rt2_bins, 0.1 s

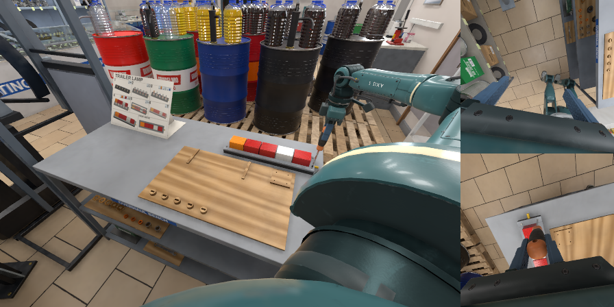R 294 -685 204, 0 -1 -100, -46 89 -1, 31. L 400 362 462, 0 -1 -100, 0 -100 1, 110. Base. Head -40 40. Camera 94 -54 583, 58 -49 -65, -64 -77 0

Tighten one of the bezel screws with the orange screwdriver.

0 128 128 128 128 128 91 205 128 128 128 128 128 128 0 128 128 128 128 128
